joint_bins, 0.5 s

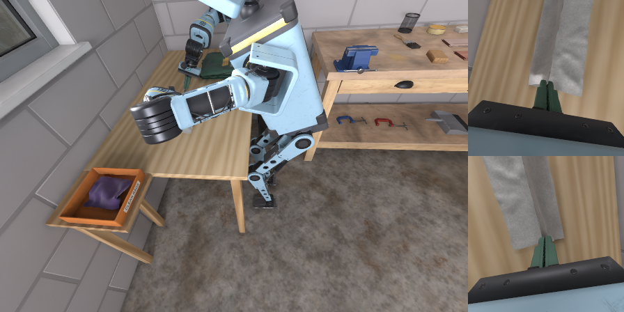R joints 122 46 -110 123 -117 57 -6, 486 -139 895, 38 24 -89, 92 0 39, 1. L joints 129 48 -124 123 -117 33 -8, 482 128 891, 35 -47 -81, -92 0 -40, 2. Torso joints 416. Base. Camera 49 820 1481, 14 -62 -77, -99 -12 -8

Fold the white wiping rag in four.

101 134 115 161 49 140 175 0 81 143 141 154 35 147 175 1 126 128 128 128
